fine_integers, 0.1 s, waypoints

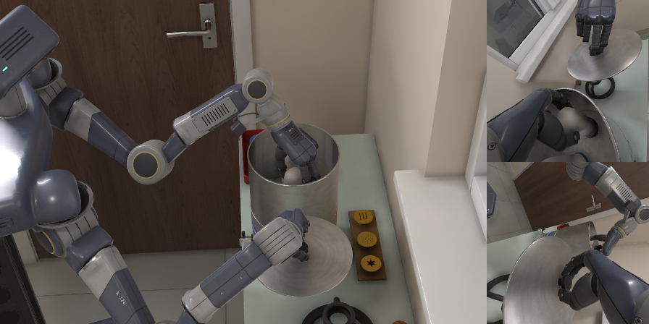R 527 -304 302, 50 2 -87, -4 100 0, 24, tips 15 27 124, 24 64 125, 6 66 124, -10 43 56, -22 41 51. L 590 -101 294, 0 1 -100, -53 85 1, 42, tips 16 -18 124, 24 -75 125, 6 -75 125, -9 -40 60, -21 -41 54. Base. Camera 161 -1295 1569, 18 70 -69, 95 -30 -5
52736,-30362,30188,-525,26160,117,2350,1522,2664,12390,2391,6437,12488,642,6591,12428,-1000,4286,5589,-2183,4135,5078,59033,-10140,29365,-8590,30178,180,4216,1608,-1776,12430,2413,-7517,12505,622,-7468,12485,-935,-4010,5979,-2086,-4068,5402,0,0,0

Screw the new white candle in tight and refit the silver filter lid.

52686,-30367,30277,-472,26190,136,977,1502,4258,12013,2330,6160,12404,575,5521,11958,-1007,4247,5598,-2134,4117,5092,58933,-10143,29362,-9772,29829,203,4676,1608,-1476,12430,2313,-7817,12505,622,-7767,12485,-945,-4017,6023,-2028,-4057,5475,2,37,1
